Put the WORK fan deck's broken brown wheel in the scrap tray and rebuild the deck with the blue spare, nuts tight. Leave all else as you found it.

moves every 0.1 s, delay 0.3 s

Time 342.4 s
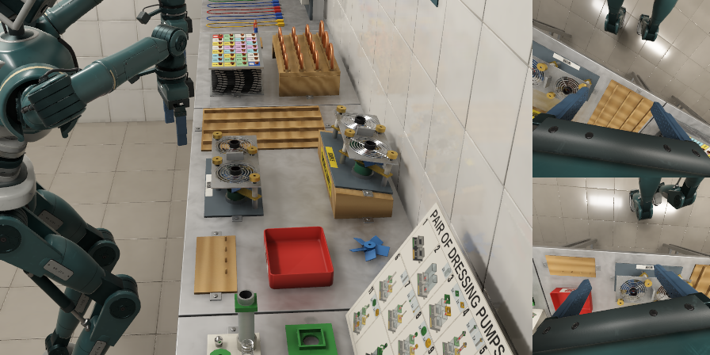C531 R448682604501600501465500594110e403636544 L440674687500600499466501594110e393630745

hold
B502498499
B506494496
B512488491
B518483487
B524477484
B529473481
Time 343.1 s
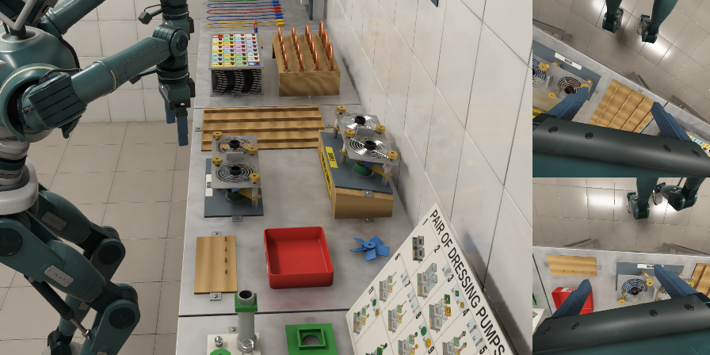C531 R452681600501600500467500594110e405636542 L445674683501600499468501595110e397630743

B532469478
B534466476
B536464475
B537464475
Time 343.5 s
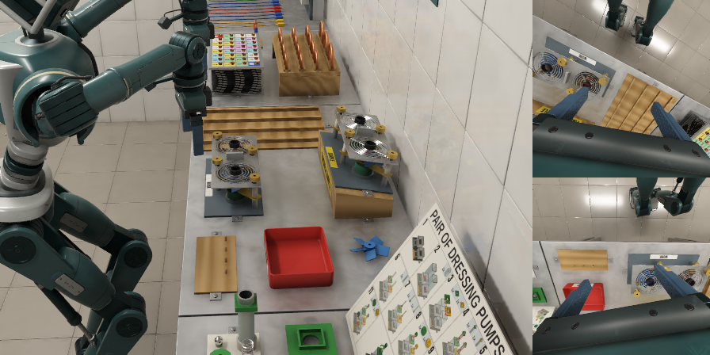C531 R463682588501600500472500596110e414636531 L460674671500600499473501596110e417630733

B536465475
B534466475
B532468477
B530471479
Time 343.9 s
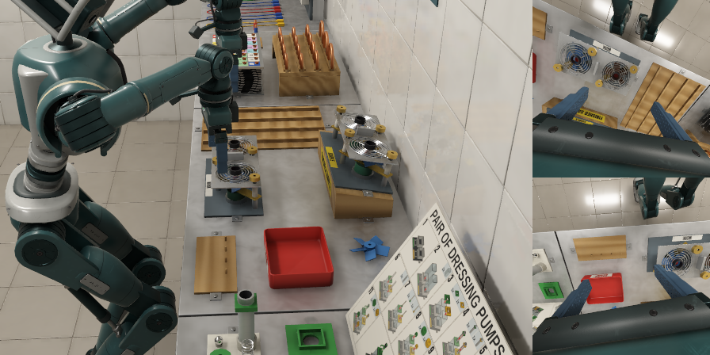C531 R478682569501600500479500598110e424636516 L481674652500600499480501598110e444630717

B526475482
B520480486
B515486490
B509492494
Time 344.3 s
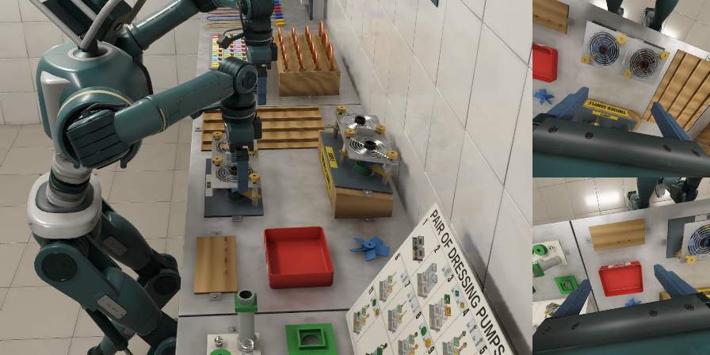C531 R489682553501600501486500599110e432636504 L498674635500600499487501599110e464630702

hold
hold
hold
hold
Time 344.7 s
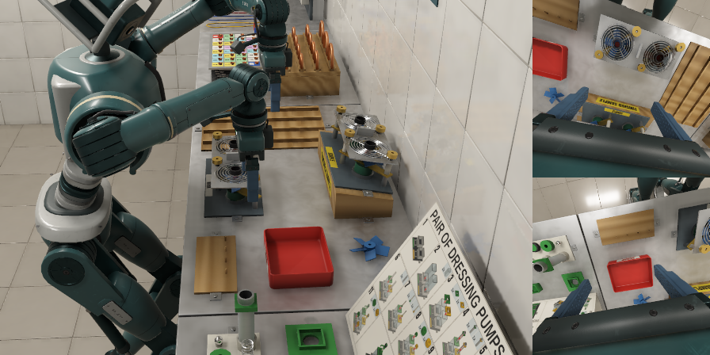C531 R492682547501600501488500599110e434636499 L503674629500600499489501599110e471630697

hold
hold
L499500502500500500460
L497502509500498500460
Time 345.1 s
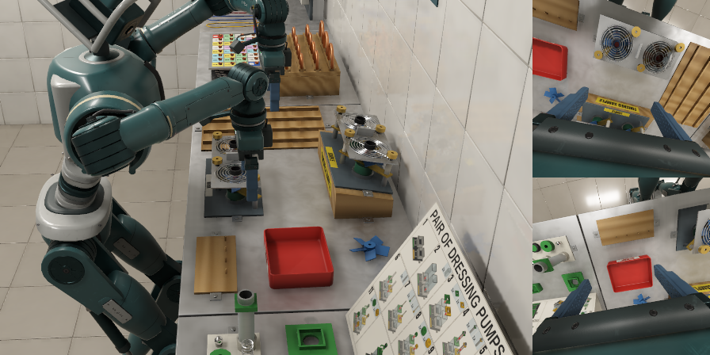C531 R492682548501600500488500599110e434636499 L502674630500600499489501599110e470630698

L495505519500495500460
L491508533500492500460
L487511544500490500460
L485512551500489500462
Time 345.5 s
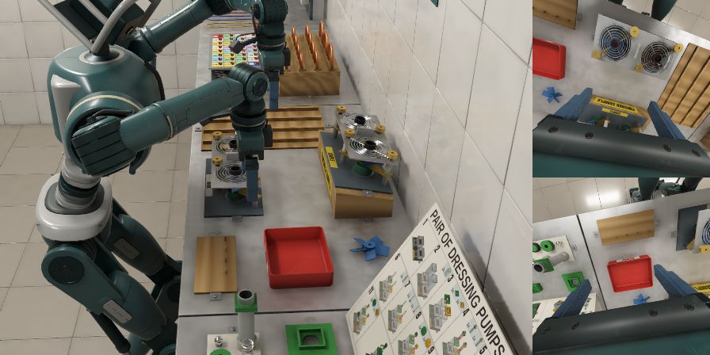C531 R492682547501600500488500599110e434636499 L501675634500600499485501599089e470631702

L484513554500488501500e475507549
L484513554500487501500e471508547
L484513554501487501500e469512545
L483513555501488500500e466515543
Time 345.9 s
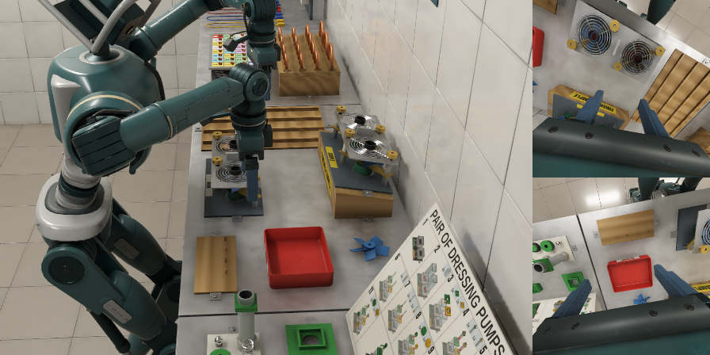C531 R492682548501600500488500599110e434636499 L495680655501600499469501595053e461634723

L483513555501488500500e463517540
L484513555500487501500e460519536
L484514555500487501500
L484514555501488500500
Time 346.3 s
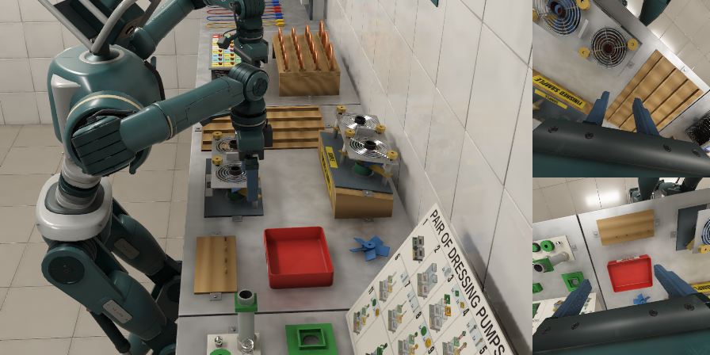C531 R492682547501600500488500599110e434636499 L486687682501600499449501586042e445640742

L484513554501488500500
L485512550501488501500
L487511544501490501500
L490508534501493501500
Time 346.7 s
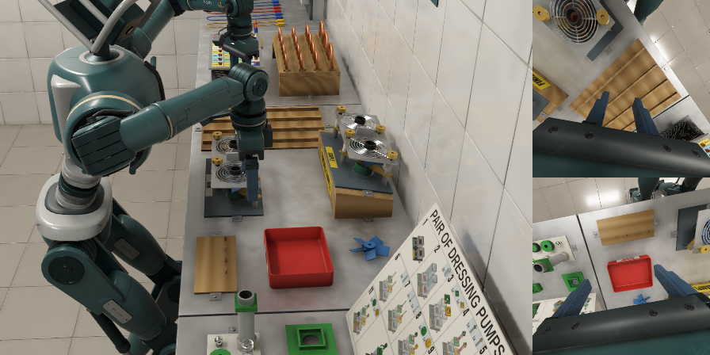C531 R492682548501600500488500599110e434636499 L480692703501600499435501576042e426651755

L493505523500495500500
L496503513500497500500
L499502506501498500500
hold
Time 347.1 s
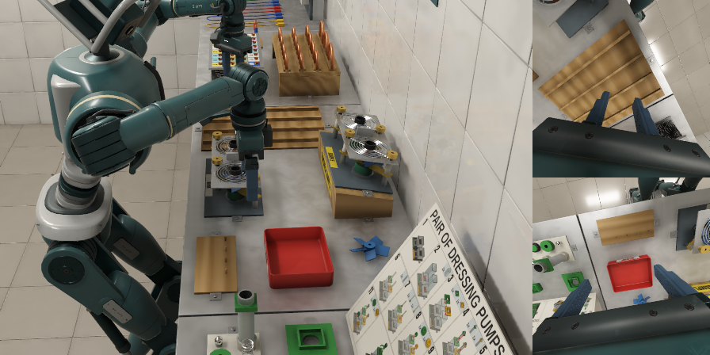C531 R492682548501600500488500599110e434636499 L476696719500600499427500568042e414659758

L500500500500500500500
hold
hold
hold
R500500499500501500500
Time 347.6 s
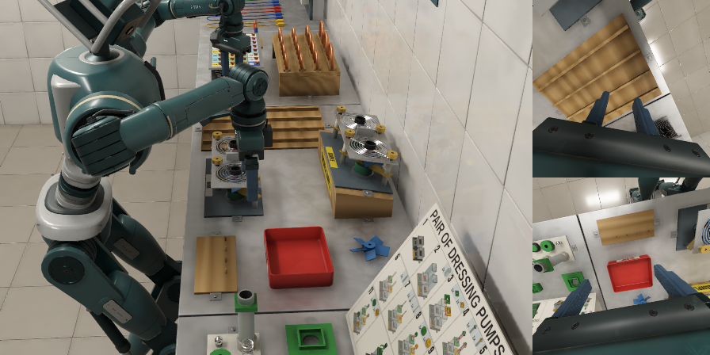C531 R492682547501600500488500599110e434636499 L475696720500600500426500567042e413660759

R500501498501503500500
R501501497503505500500
R501502496505508499500
R501503495506511499500e493513493
R501505494507513500500e493515493
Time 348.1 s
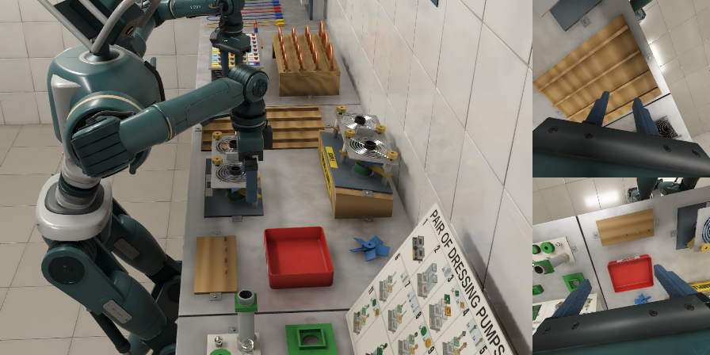C531 R492682547501600502492498600110e433637499 L475696720500600500426500567042e413660759

R502506495508515501500e494520492
R502507496510516501500e495525492
R503509498511517502500e496528492
R505510501513518503500e499531493
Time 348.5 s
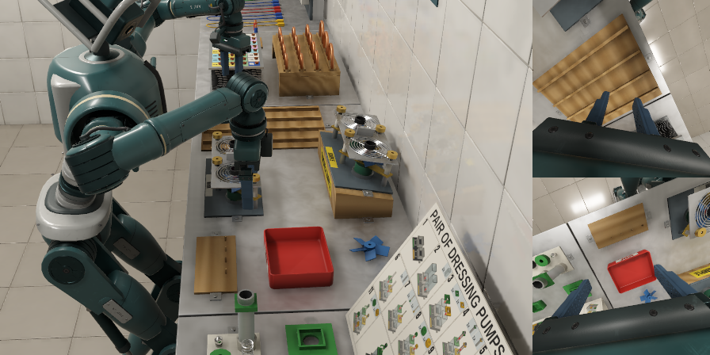C531 R493684544502599513512487598110e431645495 L475696720500600500426500567042e413660759

R507512505514518505500e502535494
R508513510514518506500e507537496
R509513515514517507500e510538499
R511512522515515509500e516538502
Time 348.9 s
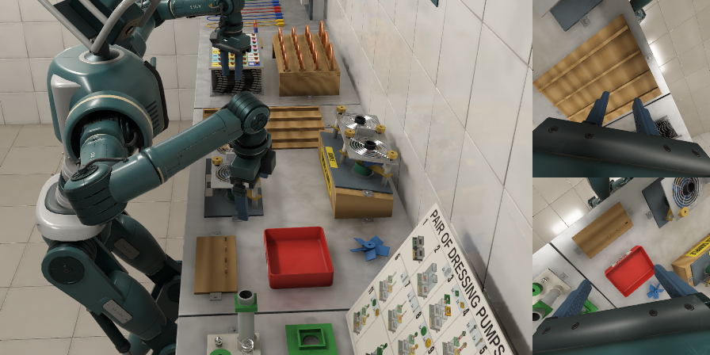C531 R495688544504595532538470587110e430659492 L475696720500600500426500567042e413659759

R513511529515514511500e524537507
R515507536513512512500e530535511
R514505542511509513500e536531516
R513502548509507513500e539525520
